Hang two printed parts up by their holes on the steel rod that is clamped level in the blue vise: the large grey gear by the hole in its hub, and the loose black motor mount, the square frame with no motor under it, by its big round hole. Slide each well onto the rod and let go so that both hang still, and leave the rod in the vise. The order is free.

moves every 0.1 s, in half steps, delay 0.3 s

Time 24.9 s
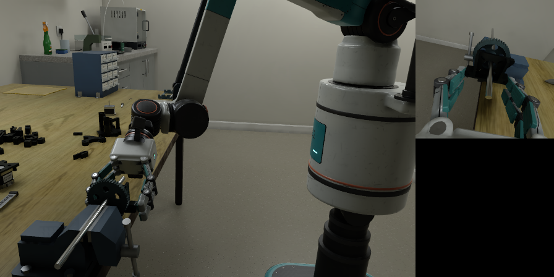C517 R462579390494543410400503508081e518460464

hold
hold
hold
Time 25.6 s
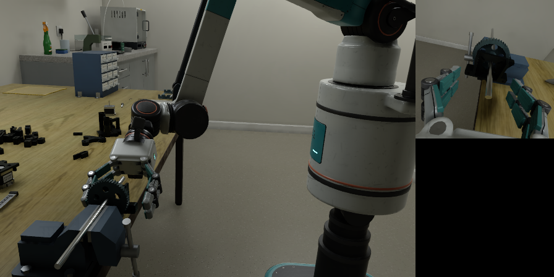C517 R462579390494543410400503508099e518460464

R504484520
R503472532
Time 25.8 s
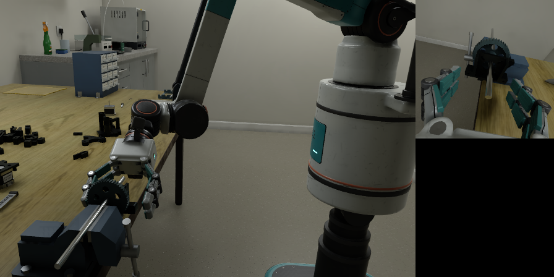C517 R462579390494543410400503508099e518460464

R504458543500500500507
R505446549
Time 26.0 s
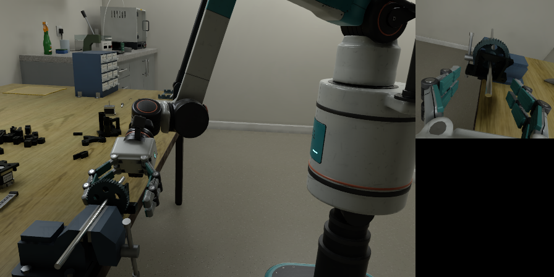C517 R462578392494543410400503508099e518459465

R506440547500500500511
R504440543
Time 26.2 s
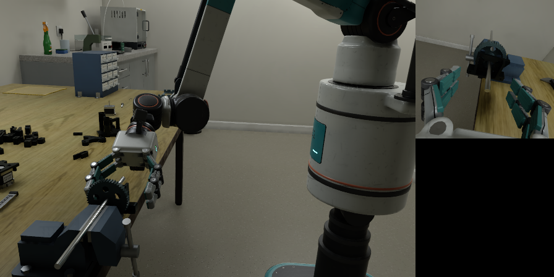C517 R462574397494543410400503508099e518454468

R503450532
R502466522
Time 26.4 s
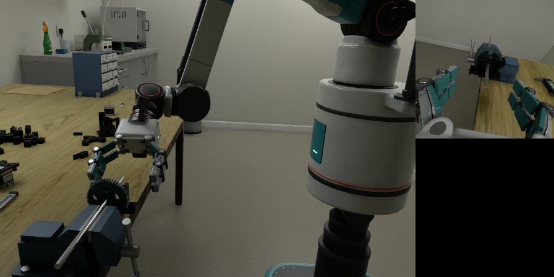C517 R463568402494543410400503508110e520448472

R501480510
R502490504
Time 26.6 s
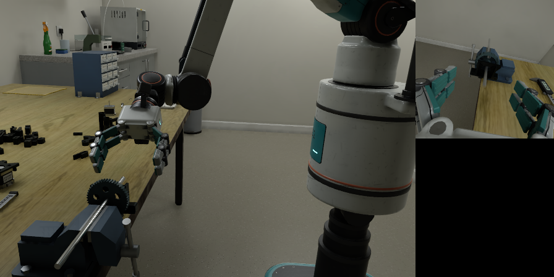C517 R463562406494543410400503508110e522443474

R502496502
hold
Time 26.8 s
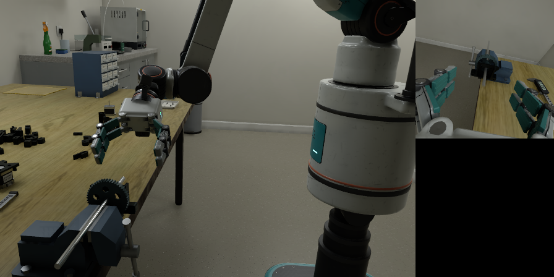C517 R463560407494543410400503508110e522441475

hold
hold
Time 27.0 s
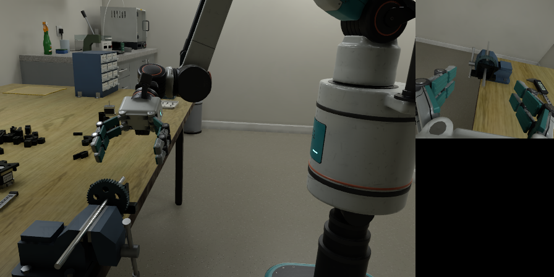C517 R463560407494543410400503508110e522441475

hold
hold
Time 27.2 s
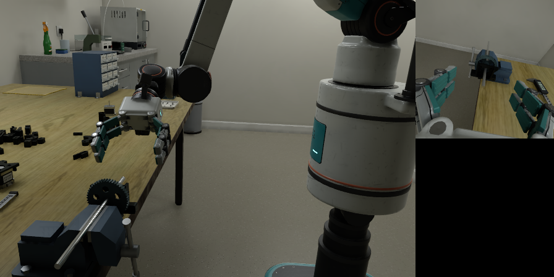C517 R463560407494543410400503508110e522441476

hold
hold
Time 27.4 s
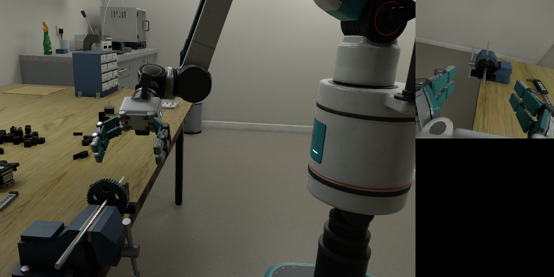C517 R463560407494543410400503508110e522441476

hold
hold
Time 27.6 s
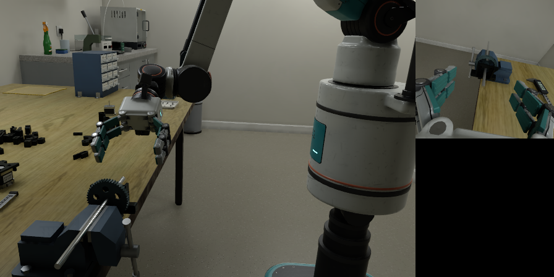C517 R463560407494543410400503508110e522441476

done
